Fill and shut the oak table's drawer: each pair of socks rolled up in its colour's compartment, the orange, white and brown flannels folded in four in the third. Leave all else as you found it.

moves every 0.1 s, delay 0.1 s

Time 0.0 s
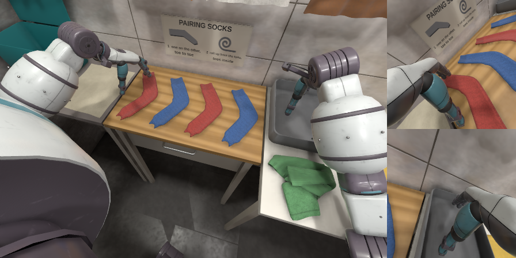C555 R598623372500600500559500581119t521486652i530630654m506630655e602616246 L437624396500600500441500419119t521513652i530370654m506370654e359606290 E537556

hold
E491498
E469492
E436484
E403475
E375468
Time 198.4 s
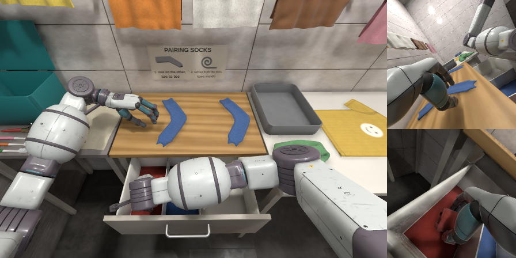C547 R452687322504599486474515595072t521512653i530604655m506604654e571608312 L453626376550586500414550500036t521470654i530414655m506414655e384621275 E500548

hold
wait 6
R500496500
R500492500
R500487500
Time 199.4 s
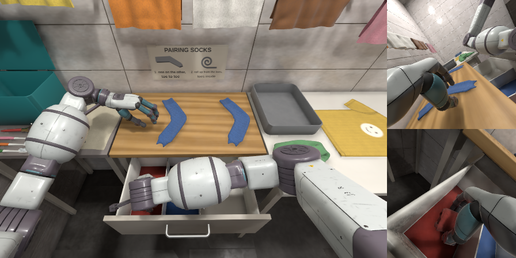C547 R452685322504599486474515595073t521511653i530604655m506605654e572607313 L453626376550586500414550500036t521470654i530414655m506414655e384621275 E500548

R501484499e502492505
R500481499e502491506
R500482500500500500500e502492506
R500485500e501494504
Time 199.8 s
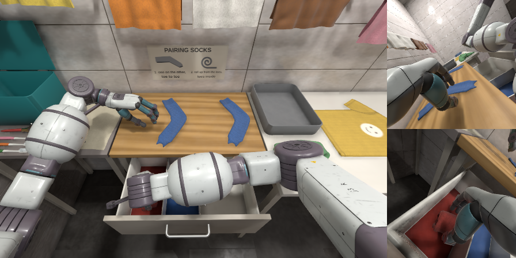C547 R452677321504599486474514595073t521511653i530604655m506605654e572604315 L453626376550586500414550500036t521470654i530414655m506414655e384621275 E500548

R500489500e501495503
R500494500
hold
hold
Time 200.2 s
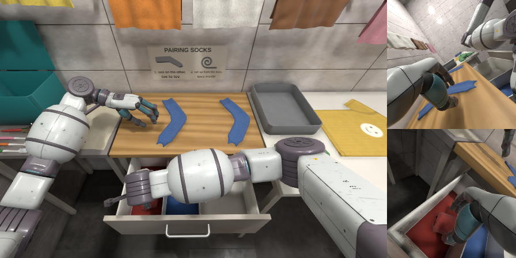C547 R452675322504599486474515595073t521511653i530604655m506605654e572603315 L453627376550586500414550500036t521470654i530414655m506414655e384621275 E500548

hold
R500492500 L501499503500499501500t500503500i500497500m500497500
R500482500 L502498506500498503500t500506500i500494500m500494500
R501469501501499500500e503486508 L504496509500496505500t500509500i500491500m500491500
R501462501e503482511 L505495511500495507500t500511500i500489500m500489500
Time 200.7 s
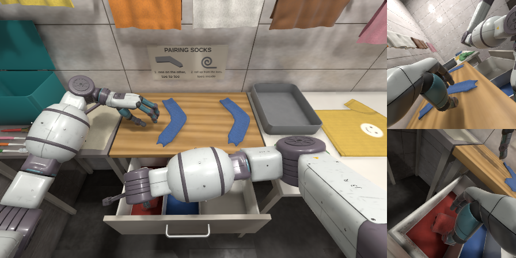C547 R452670321504599486474515595073t521511653i530604655m506605654e573600317 L454626378548588501412548498044t521474654i530410655m506410655e384620277 E500548

R501457502501499501500e503480512 L506494512499495507500t500512500i500489500m500489500
R501458502501498500500e503480511 L506496514499494507500i500491500m500491500
R503458505501496500500e504478511 L508496517499493508500
R504459507501495500500e507476511 L509496520499493509500
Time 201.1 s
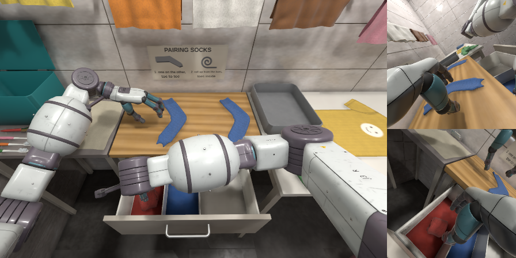C547 R453652322503599488471512595073t521511653i530604655m506605654e575591322 L456624384538592503408538490070t521487654i530397655m506397655e384616282 E500548

R505460509502494500500e510476510 L510497523499492509500
R506460511502493501500e512474509 L511497525499491509500
R507464514502491501500e516474507 L512498525499491509500
R509469517502489501500e520475504 L511499524500492509500
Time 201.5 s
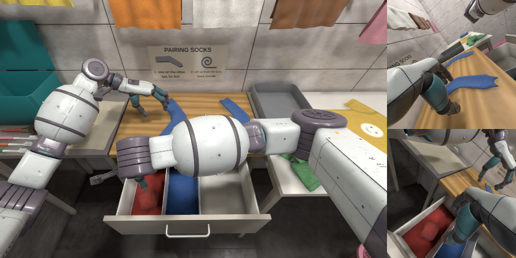C547 R455635326503600491462509592073t521511653i530604655m506605654e580581325 L459623393525597504406525478071t521487654i530396655m506396655e388611290 E500548

R510477523502488501500e525477501 L510499522500492508500
R512485527502486502500e528481498 L510501520500493506500
R513492531502485502500e530484496 L510502518500494505500
R514494533502484502500 L509502517500494505500
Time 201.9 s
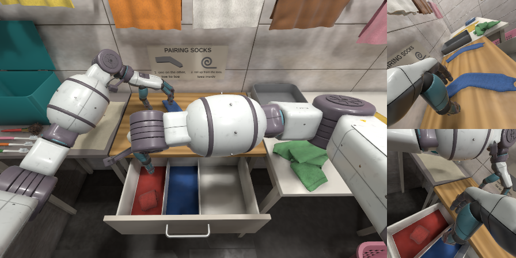C547 R460626338503600496443505582073t521511653i530604655m506605654e590572325 L464624403514599505407514467071t521487654i530396655m506396655e392608297 E500548

R514495534501483502500 L509500517500494505500
R515497534501483502500 L509502517500494505500
R515499535501484502500 L509503517500494505500
R514503536501484502500e517488495 L509506516500495505500
